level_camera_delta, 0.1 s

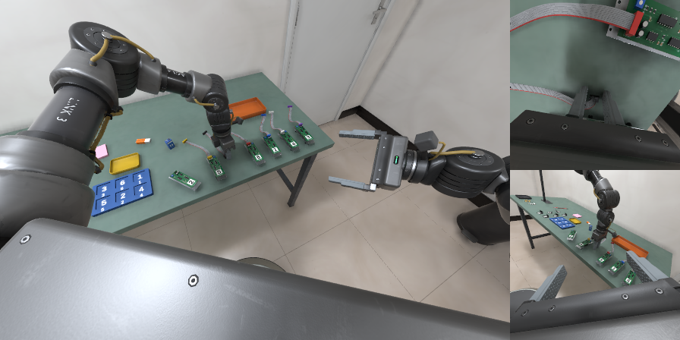R 208 325 268, -85 31 44, 29 -43 86, 110. L -121 563 477, 0 100 -1, 50 0 -86, 28. Camera 575, 0 82 57, 100 0 0

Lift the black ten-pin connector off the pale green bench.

R500500500 L500500499500500500472
